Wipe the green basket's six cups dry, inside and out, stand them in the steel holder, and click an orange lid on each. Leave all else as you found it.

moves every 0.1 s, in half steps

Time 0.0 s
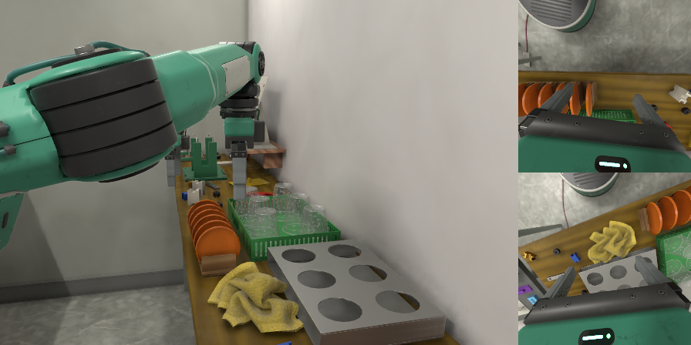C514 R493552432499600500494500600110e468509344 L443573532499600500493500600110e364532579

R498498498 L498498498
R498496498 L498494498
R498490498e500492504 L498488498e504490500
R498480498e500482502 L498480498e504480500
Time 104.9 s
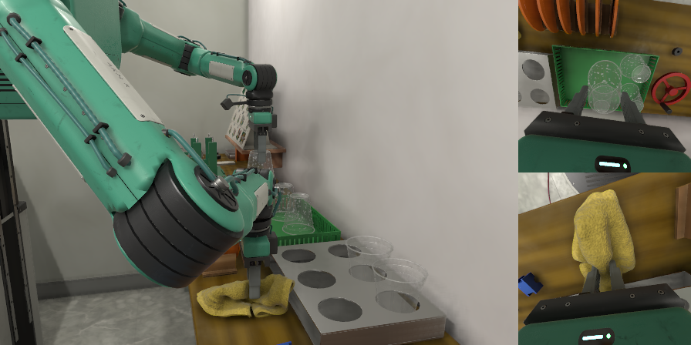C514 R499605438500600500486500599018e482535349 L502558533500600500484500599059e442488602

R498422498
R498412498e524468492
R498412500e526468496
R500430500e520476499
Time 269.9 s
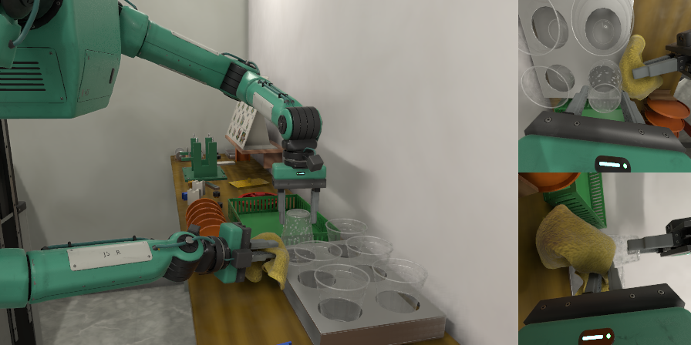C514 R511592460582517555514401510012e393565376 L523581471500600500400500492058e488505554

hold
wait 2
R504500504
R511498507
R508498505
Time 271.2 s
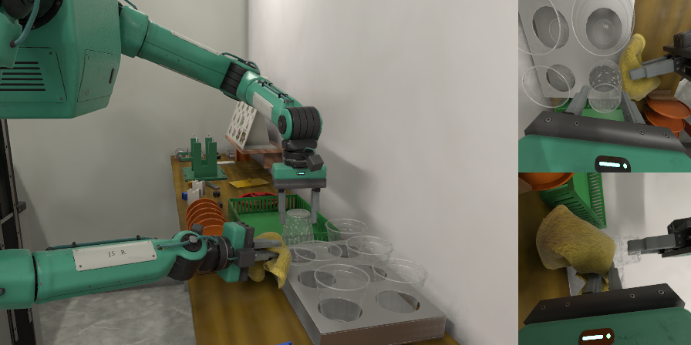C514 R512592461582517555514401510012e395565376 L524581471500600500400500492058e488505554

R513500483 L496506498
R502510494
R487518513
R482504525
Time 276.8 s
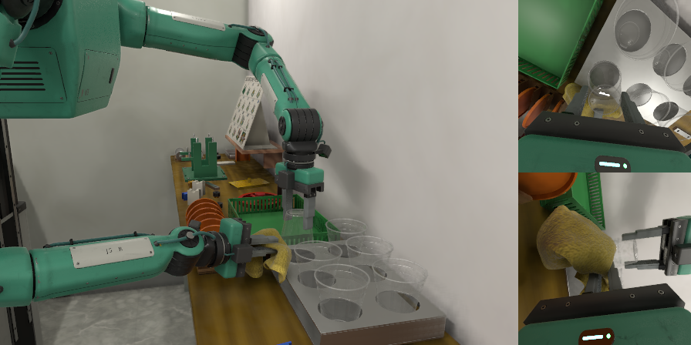C514 R511589461582517555514401510012e395565374 L523582471499600500558501418059e497483548

R514516477e508502497
R500526494e482500531
R483522515e469498548
R482504527e484500533
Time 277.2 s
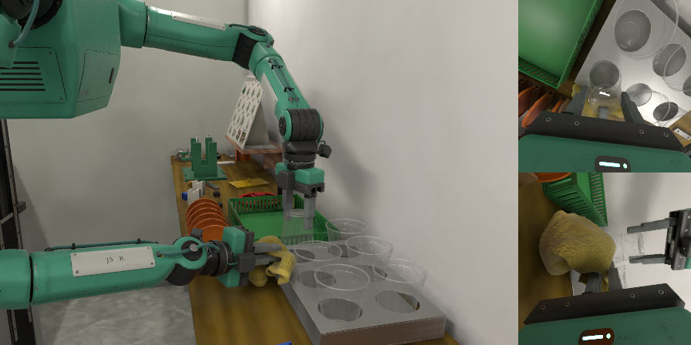C514 R512593459581517556514401509012e392565378 L523582471499600501558501418059e497483548

R490484529e508504503
R503472510e532504468
R513472487e542504449
R511484485e531502464 L498500498
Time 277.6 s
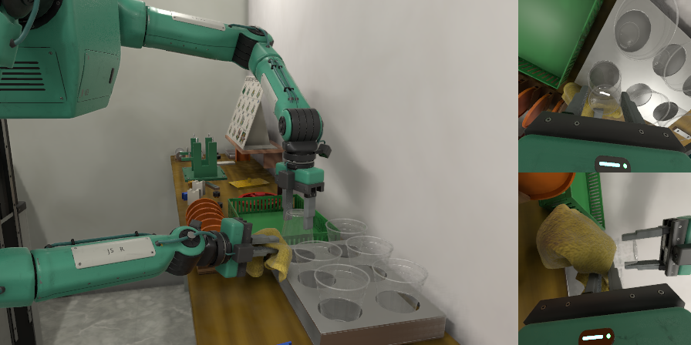C514 R512589462582517555514401510012e396565374 L523582471499600500558501418059e497483548

Re515502487
hold
hold
hold
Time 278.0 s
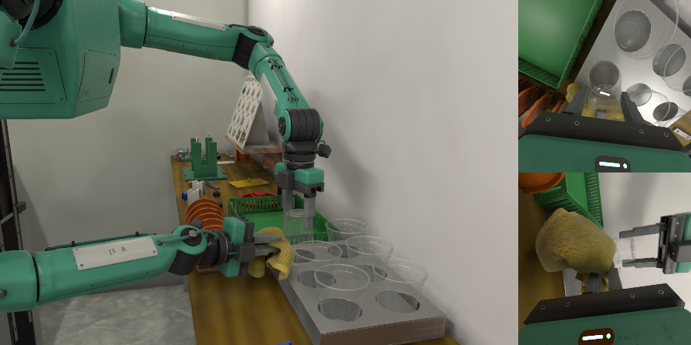C514 R512589461582517555514401509012e397565372 L523582471499600500558501419059e497483548

R500498500
hold
hold
hold
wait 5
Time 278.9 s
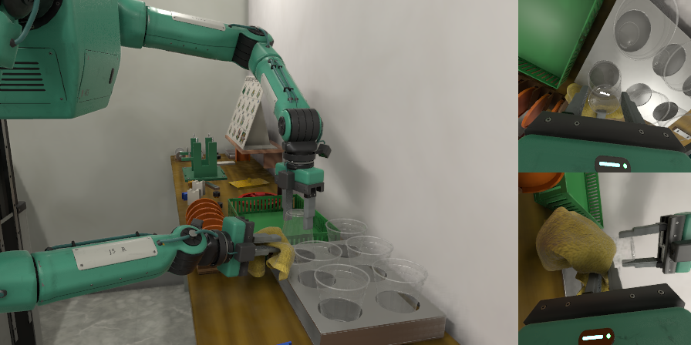C514 R512589461582517555514401509012e397565372 L523582471500600500558500418059e497483548

R494486494496498500500
R487470485488494501500
R478456474480488503500e602474362
R469450466474484504500e622456351 L498498498
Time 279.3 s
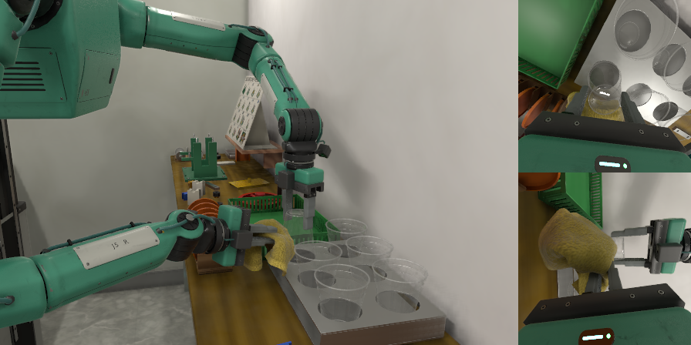C514 R508582457578524558515403521012e408563355 L523582471499600500558500418059e497483548

R472458468470480506500e627446372 L498488498
R480470475469478508500e621442405 L498476500
R489482485469478508500e615444433 L498470502
R493488488469478508500e611444452 L498472502500492500500
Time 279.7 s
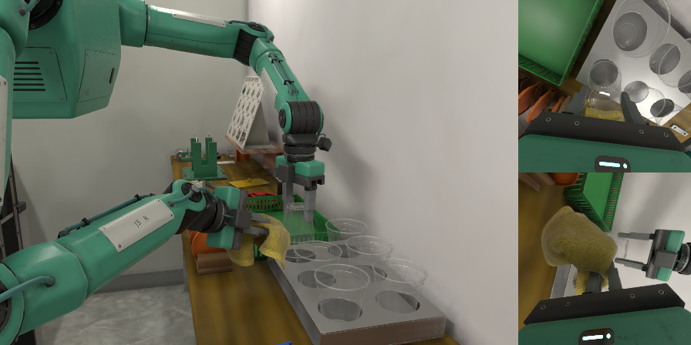C514 R505576452566542562515412544012e433551333 L523577471499600500559501419059e497481549

R495490488471478510500e604446464 L498482502500456500500e500492502
R495490488471478510500e596446473 L498492502500416500500e498502502
R495490488469478510500 L498498500500400500500e496514504
R495490488469478510500 L498498500500398500500
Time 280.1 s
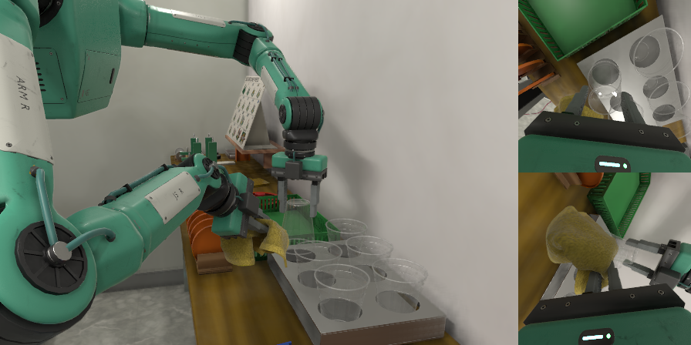C514 R504575449554558561513423563011e453539326 L523576471499600500591501459059e496481550

R495490488471478510500 L498498502500396500500e496514504
R495490486471478508500 L496498502500402500500
R497490486469478508500 L496490500498438502500
R495494486469480510500 L496480500496478504500
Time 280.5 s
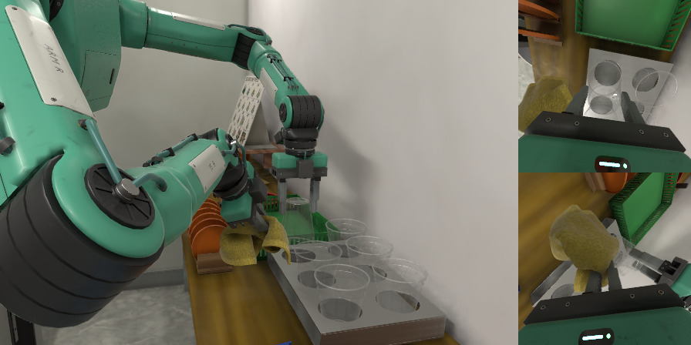C514 R504573445538576552505442581011e468529325 L523574471498600499597502525059e495484552

R495500488469480512500 L494466504493494509500
R495508488469480512500 L491458511489494515500
R495516488469482512500 L487462519487492517500
R493524490469484514500 L486470525485492519500e481496537
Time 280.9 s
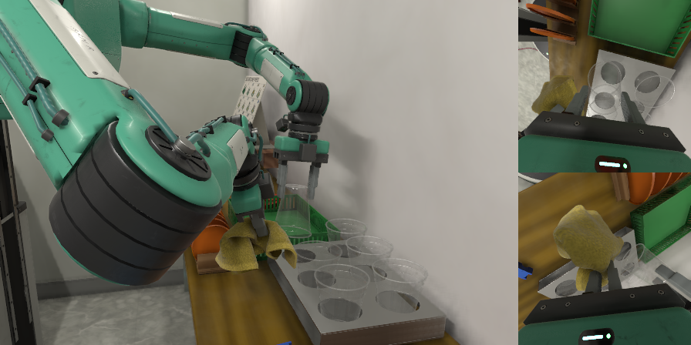C514 R503576442524590538497462592011e478523329 L522567474487599491595515529059e493482558

R493532492469486516500 L484478529483492519500
R493540490467488516500 L484482533485492519500
R493546492467488516500 L483484535485492519500
R492552495469490516500 L482484533485492519500
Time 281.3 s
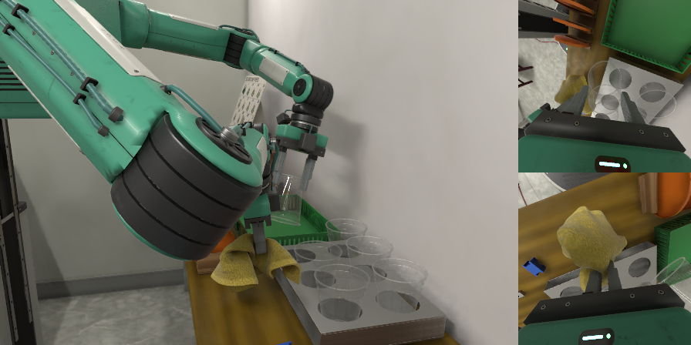C514 R502585440509598517491484598011e486523338 L518563481474594478589532532059e487483567

R493558492469490514500e530508556 L482486533485492519500
R493564492471490514500e526510554 L482486533485492519500
R496566494481494509500 L484484533485490519500
R496564498 L484484533485490521500
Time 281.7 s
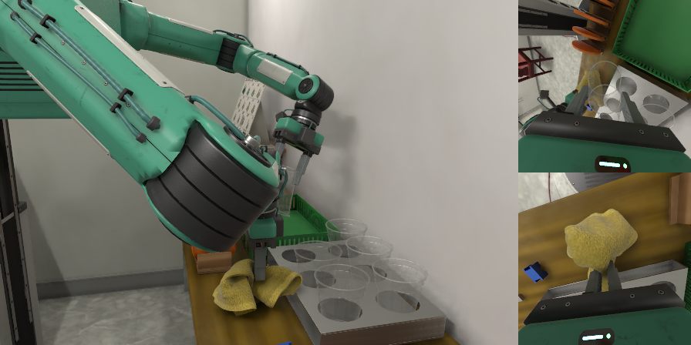C514 R501600439499600501486499599011e490526348 L515560488463586465581549534059e480486575

R498548498 L484482531485492519500
R498532498498500498534 L482484531485492519500
R498514498 L482484531485492519500e478506522
L484484533485492519500
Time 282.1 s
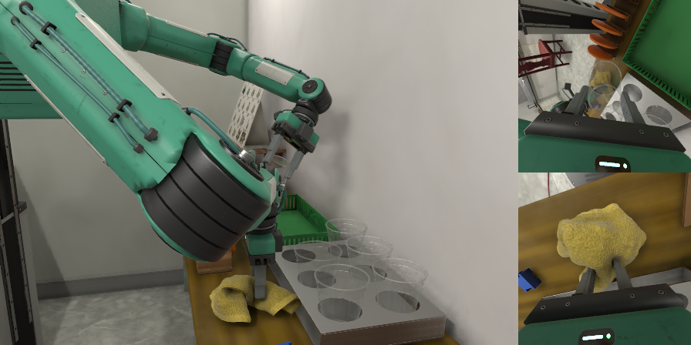C514 R501606439500600500486500599043e488529350 L512556496453575453570564532059e473488582

L486484531485492519500
R498496500 L486484527485492521500
R498482500 L488484523485492519500
R498462500502500500500 L487486521485490519500
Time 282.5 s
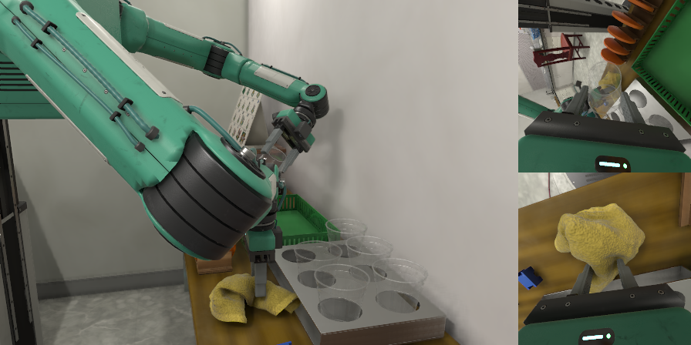C514 R501603439500600500486500599045e489529350 L510553502446561442558577528059e468490586

R496438506510502495500e509478481 L487488517487490519500
R493422517518506493500e504476474 L489488513485492519500
R490430523525510490500 L491488509485492519500
R488444527529512488500 L490490507485492519500
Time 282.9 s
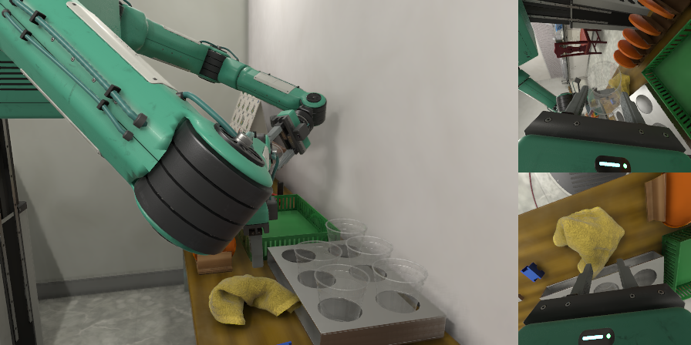C514 R500589443507599514491486599045e489525345 L508551505443546432544587522059e465493588

R488452529531512486500 L490492503485492519500
R488454531531512486500 L492490501485492519500
R488452531533512486500 L494492496485490519500
R488452529533512486505 L494494494485490519500
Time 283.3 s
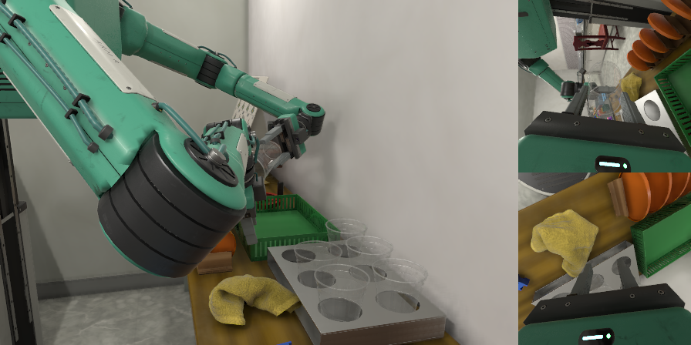C514 R498580449518592534497466594045e483527339 L507549505442531425531594515059e462498588

R488454529533510488500e474512480 L495496492485492519500
R490456527533510488509e473512482 L495496490485492519500e493538488
R490458527533510488500e467518482 L495494490485492519500e485546489
R488458527533508490508 L495494492485490519500e483548489
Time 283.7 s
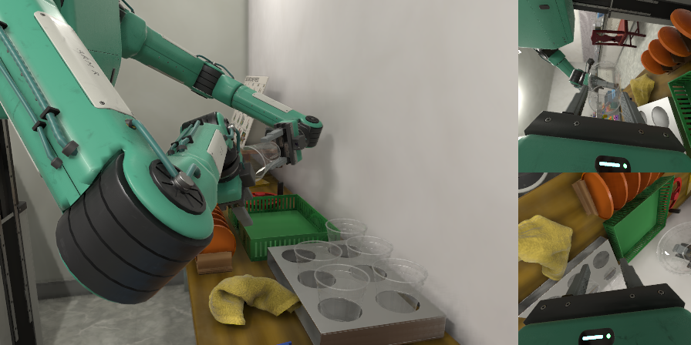C514 R495569457531577556500441581063e476531335 L506548504444511418514599504059e460505587

R488458527535508489500 L495494492485490519500e485548487
R488460525535508491510 L497496492485492519500e483546485
R488462523535506491500 L497496492485492519500e483544485
R488464523535504491511 L497496492487492517500e483540487
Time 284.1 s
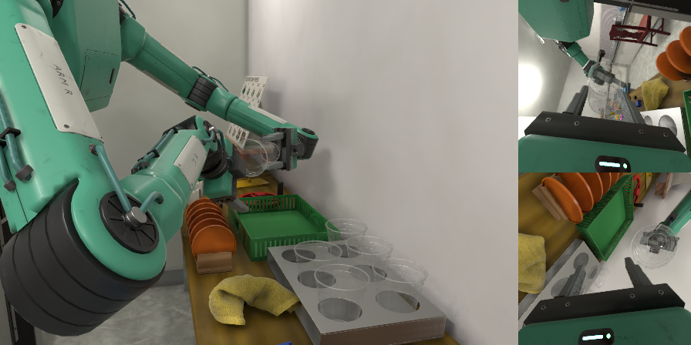C514 R493560463539557572499422562083e466536332 L506548502450494414499600494059e455515585

R488464523535504491500 L498496494491494511500e485532489
R488462523535506491511 L498496496494498506500
R488464523535504491500
R487464521535504491511
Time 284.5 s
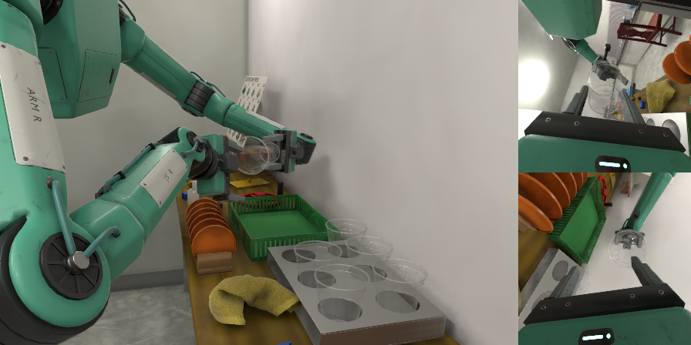C514 R491553468544537582496410542095e454544332 L506547502451489413495599490059e453519583

R487464519535506491500
R487466519534504494504
R491474515526504494500
R495482508516502495500
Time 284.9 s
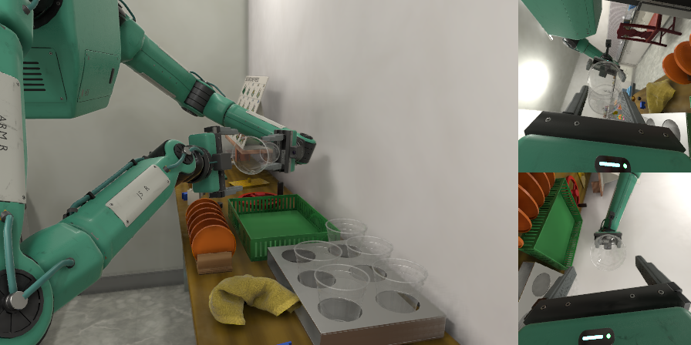C514 R489546472548513587492402519110e438552337 L506547502451489413495599490059e453519583

R496492502508502497500
hold
R498498498
hold
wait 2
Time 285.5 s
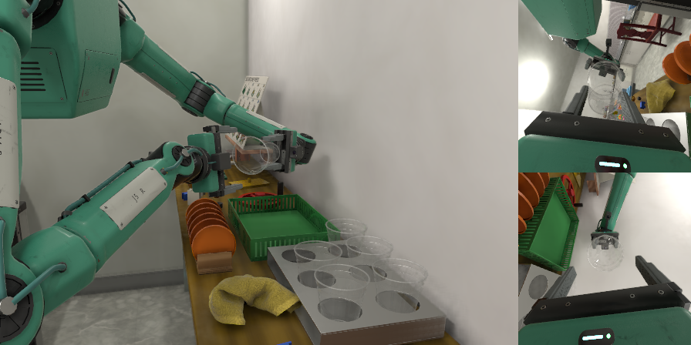C514 R489545473549511587492402517110e435554338 L506547502451489413495599490059e453519583

R505500510500498500500e527498506
R514500525500496500500
R525500540
R530500550500496502497
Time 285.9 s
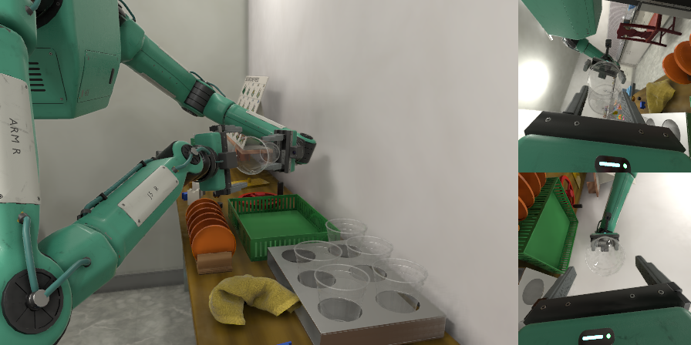C514 R492545478547510588492402516110e442555342 L506547502451489413495599490059e453519583

R525502546
R517502535500500500497
R508502522
R505500512
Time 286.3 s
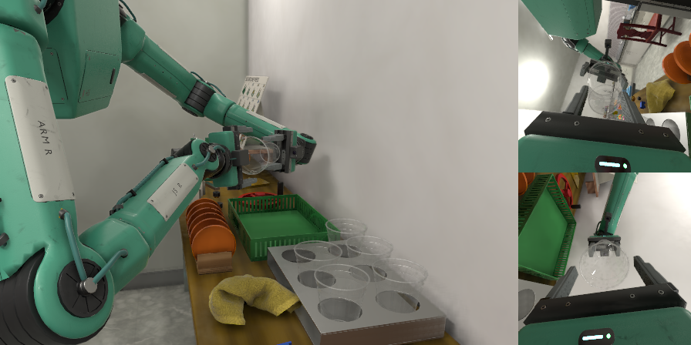C514 R497546486546511588492402516104e448557350 L506547502451489413495599490059e453519583

hold
hold
R498498498500500500497
R498498498500500500496
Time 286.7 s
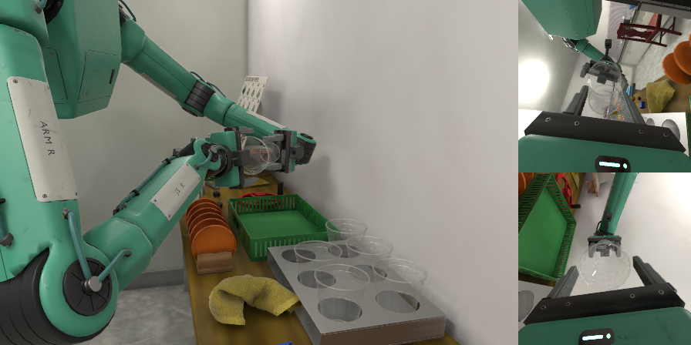C514 R498547487546511588492402516101e448557351 L506547502451489413495599490059e453519583

R498498498500500500497
hold
R498498498500500500497
hold
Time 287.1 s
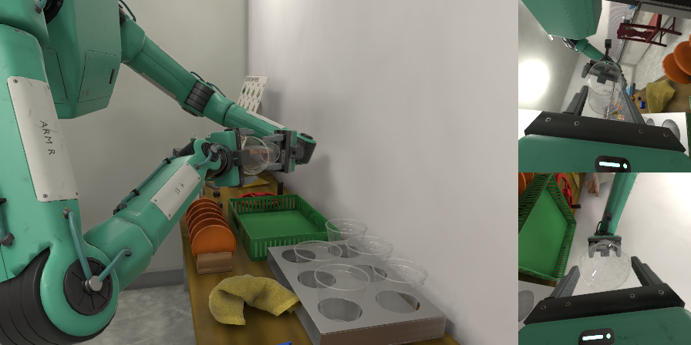C514 R498547487546511588492402517095e448557351 L506547502451489413495599490059e453519583

R498498498500500498497
hold
R498498498500500500497
hold
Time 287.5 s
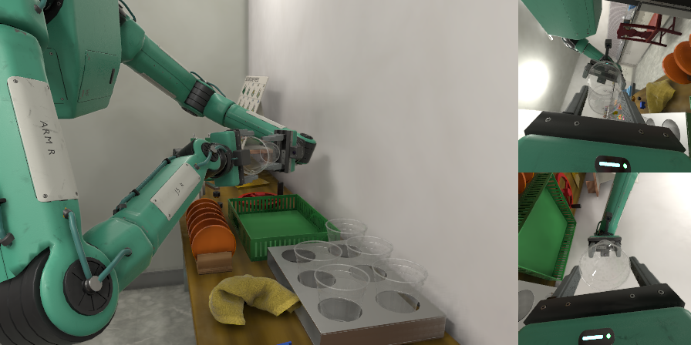C514 R498547487546511588492402517089e448557351 L506547502451489413495599490059e453519583

R498498498500500500497
hold
R498498498500500500497
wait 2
L498498498500498500519
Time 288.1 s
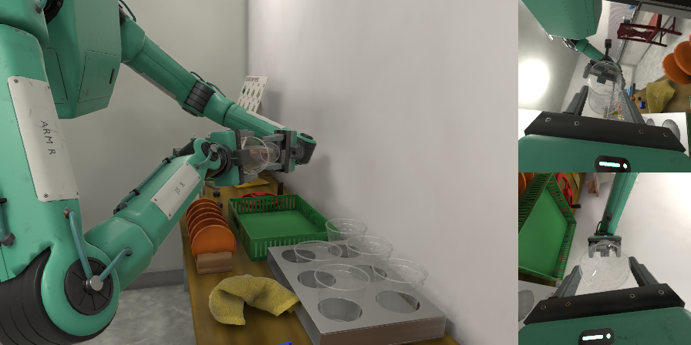C514 R498546487546511588492402517086e449557351 L506547502451489413495599490059e453519583

hold
hold
hold
L502498506502500500500e500508494
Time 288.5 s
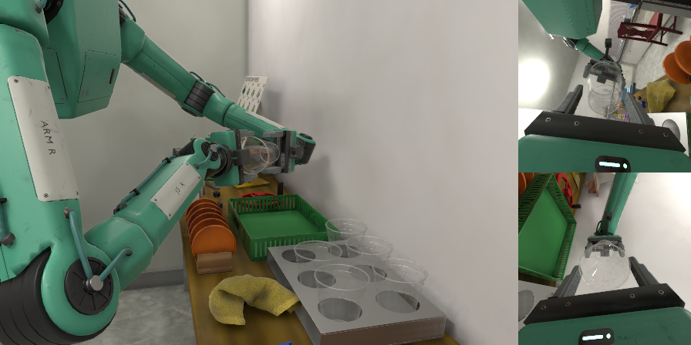C514 R497546487546511588492402517087e449557351 L506547502452489413495599490078e453519583

L510500521504500500500e496512494
R493498488 L512500527512496497500e492500505
R486496473 L508496524524492496500
R489496465492500503500 L503490518532490496500
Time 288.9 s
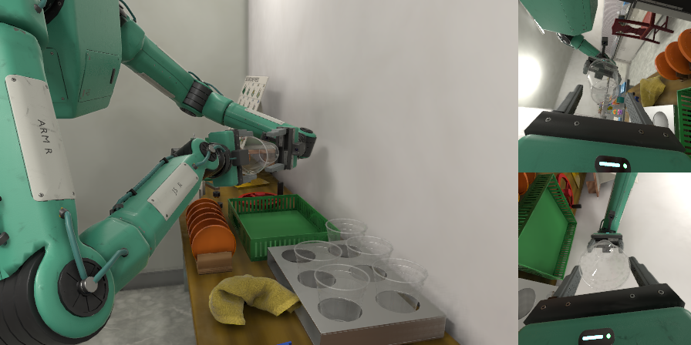C514 R497546485546512588492402517087e447556348 L508547507455498411496600500078e450518586

R500498468480502507500e556464470 L499490514536488495500
R516502477471504512500e583458484 L501492514536488493500
R525504486467504514500e588458504 L503492516534490494500
R525504492465504515500e586460518 L503490518534488496500
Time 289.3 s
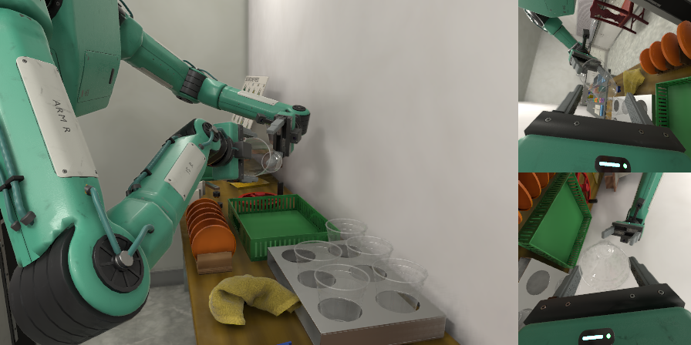C514 R499547479547532582501407536087e462548345 L509546511463524411499596527078e446509594

R526504494465504513500e580462526 L499490518536488495500
R525504492465504513500e577462533 L497490518536488493500
R523504490465504515500e573462535 L499490518534490494500
R525504490465504517500e567460537 L501492518534490496500
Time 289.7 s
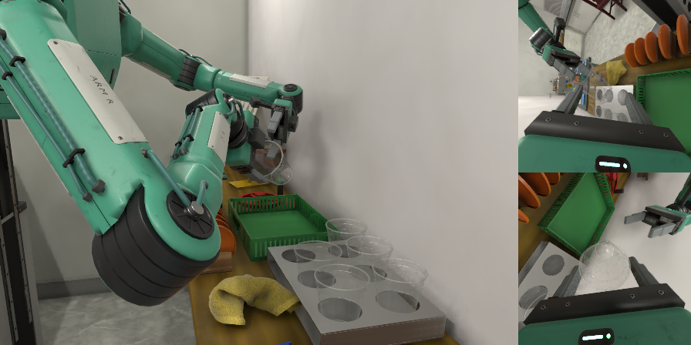C514 R505548478544558569511421560087e478540351 L509544515472549417500586551078e442499599

R527506490465502517500e563460540 L503494520536488495500
R525504490467500516500e559460540 L502494522536488495500
R523504488467500516500e553460538 L502496524536488495500
R523504488467500518500 L502498524536490495500
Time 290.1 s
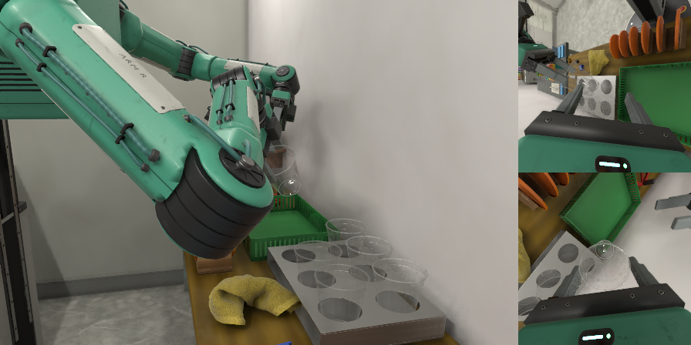C514 R512550476536579550521441578087e491531360 L510544521481571432496569572078e440491602

R523506488467498520500 L502500526534490494500
R523506488467496520500 L502502528534488494500
R521506488469496520500 L502504530536488495500
R521506488469496520500 L502504532536488495500
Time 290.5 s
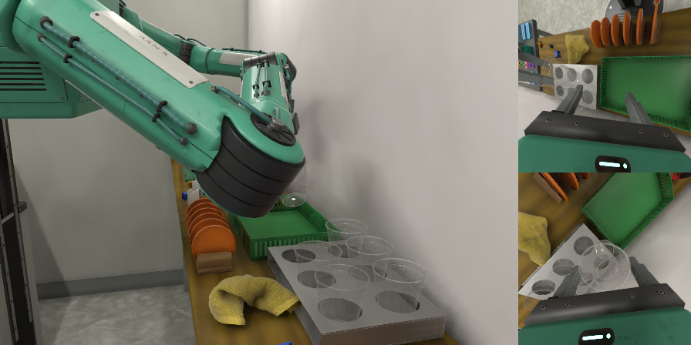C514 R517552474521593529526466590087e499524369 L511545527489587452492547588078e439487604

R521506488469496520500 L504504532536490495500
R521512488470496522500 L502506532534490496500
R521524486470496522500 L504506532534488494500
R517548489475496516500 L502506532536488495500
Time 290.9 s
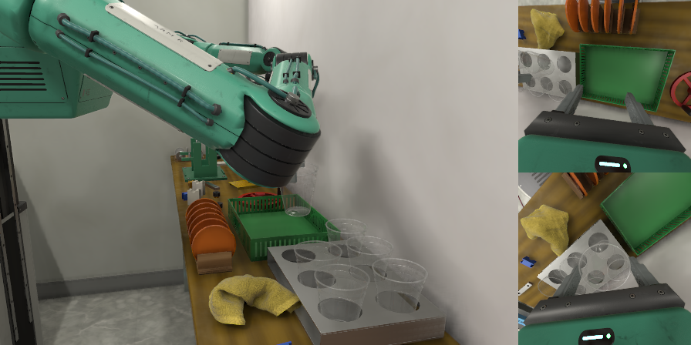C514 R522554472506599509527489596087e504518379 L512546534495596473486526595078e440484604

R510578493487498509500 L502504532536490495500
R502584496e487524509 L502502526530492496500
R500564496498500500500 L499500516520494497500
R498536496 L501498508512496497500
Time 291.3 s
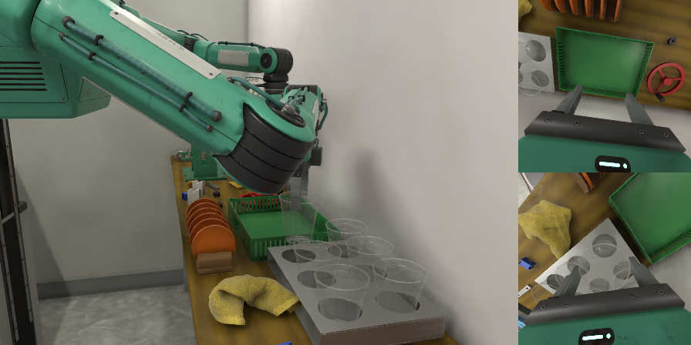C514 R524572471499600500526501597087e502522381 L513548541500600497479503598078e443483603

L498498504
R498502498
hold
hold
